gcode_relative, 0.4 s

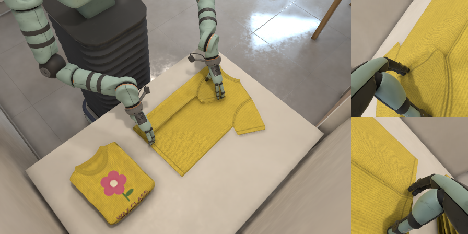R 466 -159 16, 4 -1 -100, 98 -21 4, 75, tips 13 -6 104, 18 81 105, 3 82 105. L 496 187 14, 3 -1 -100, -96 27 -4, 81, tips 13 13 101, 18 -88 105, 4 -92 105. Base. Camera 861 -428 996, -33 36 -87, 69 73 4

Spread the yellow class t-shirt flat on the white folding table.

T1 G91 G1 X0.1 Y-0.3 Z-0.3 A0.0 B0.0 C0.0 S69.7
T1 M100 (thumb) 0.0 2.5 -0.3
T2 G91 G1 X0.5 Y-0.6 Z-1.1 A0.0 B0.0 C0.0 S72.2
T2 M100 (thumb) 0.9 -7.5 2.6
T2 M100 (middle) -0.8 1.0 -0.5
